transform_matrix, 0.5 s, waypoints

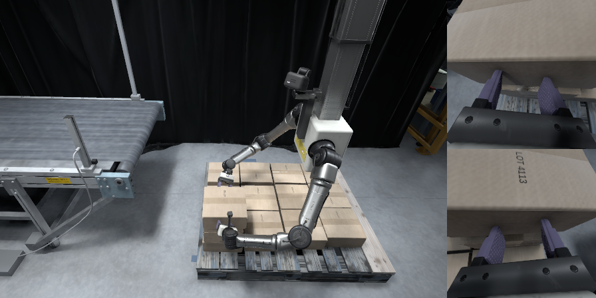R 522 18 447, 17 84 -51, 94 2 34, 60. L 517 295 449, 20 -84 -51, -94 -2 -33, 60. Base. Camera 532 1148 1621, 0 -80 -60, -100 -1 2
right matrix: -0.296 0.939 0.173 0.522 0.543 0.016 0.840 0.018 0.786 0.343 -0.515 0.447; gripper: 0.060
left matrix: -0.270 -0.943 0.196 0.517 -0.546 -0.017 -0.838 0.295 0.793 -0.333 -0.510 0.449; gripper: 0.060
base: 0.000 0.000 0.000

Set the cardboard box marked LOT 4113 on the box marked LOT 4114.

right matrix: -0.299 0.939 0.172 0.521 0.527 0.012 0.850 0.034 0.796 0.344 -0.498 0.441
left matrix: -0.276 -0.942 0.192 0.518 -0.531 -0.017 -0.847 0.279 0.801 -0.336 -0.495 0.440
